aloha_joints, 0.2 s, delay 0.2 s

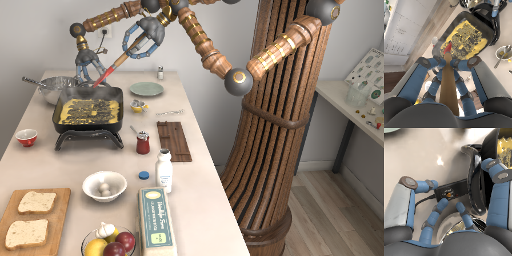R joints 71 77 -107 49 117 -81 -30, 605 -684 95, -2 47 -88, 100 4 0, 72, tips 0 -47 179, 108 0 177, 0 45 179, -13 0 166. L joints -8 52 -58 108 17 -98 131, 629 -305 377, 60 -37 -71, -58 -81 -6, 20, tips 0 21 178, 20 1 179, 0 -19 178, -19 0 178. Torso joints 545. Base. Camera 1450 920 844, -62 -61 -49, -73 68 8
[-0.137, 0.916, -1.014, 1.882, 0.299, -1.706, 2.290, 0.10, 0.000, 0.021, 0.178, 0.020, 0.001, 0.179, 0.000, -0.019, 0.178, -0.019, 0.000, 0.178, 1.237, 1.342, -1.865, 0.847, 2.041, -1.416, -0.517, 0.37, 0.000, -0.047, 0.179, 0.108, 0.000, 0.177, 0.000, 0.045, 0.179, -0.013, 0.000, 0.166, 0.545, 0.000, 0.000, 0.000]

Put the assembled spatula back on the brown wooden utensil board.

[-0.013, 0.826, -1.123, 2.058, 0.064, -1.818, 2.396, 0.03, -0.002, 0.002, 0.167, -0.009, 0.000, 0.160, 0.000, 0.007, 0.162, 0.008, 0.000, 0.161, 1.258, 1.438, -1.853, 0.923, 2.067, -1.467, -0.478, 0.38, 0.000, -0.047, 0.179, 0.084, 0.000, 0.179, 0.000, 0.046, 0.179, -0.046, 0.000, 0.179, 0.544, 0.000, 0.000, 0.000]
